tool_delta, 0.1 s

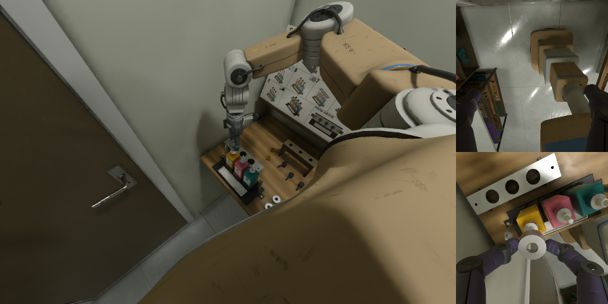R 25 533 416, 0 100 0, 24 0 -97, 29, tips 0 -23 146, 0 23 147. L -380 218 22, 12 98 -14, 77 0 64, 126, tips 0 75 146, 0 -74 147. Base. Head -40 55. Camera 1582, 0 82 57, 100 0 0

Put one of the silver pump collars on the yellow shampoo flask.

R499499507501500500485t500507499i500491498 L500500500
